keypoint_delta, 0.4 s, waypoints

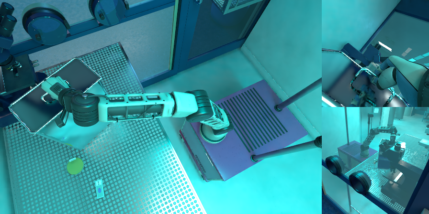R -399 575 305, -56 76 34, -59 -65 48, 0, tips 12 38 102, 18 40 105, 4 34 103, -11 38 102, -23 42 92. Camera 1887, 1 92 38, 100 -1 0

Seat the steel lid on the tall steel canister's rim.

R493501506510509491509511492t508530480i496474482m501495497r500500500l501499500
